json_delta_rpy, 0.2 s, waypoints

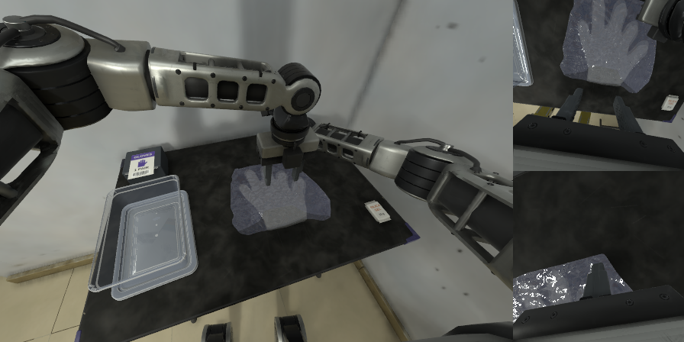R 610 -169 18, 34 3 -94, 9 -100 0, 0. L 397 -91 189, 0 0 -100, 13 -99 0, 57. Base. Head -5 48. Camera 119 -7 527, 67 -6 -74, -9 -100 0

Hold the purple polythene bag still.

{"right": {"position": {"x": 1.0, "y": -0.1, "z": -11.0}, "rotation": {"roll": 0.0, "pitch": -0.3, "yaw": 0.0}}, "left": {"position": {"x": -0.9, "y": -10.0, "z": -49.0}, "rotation": {"roll": 0.1, "pitch": 0.0, "yaw": -1.3}, "grip": 0.45}, "base": {"forward": -0.7, "left": 0.1, "turn_left": 0.0}, "head": {"pan": -0.7, "tilt": -0.7}}
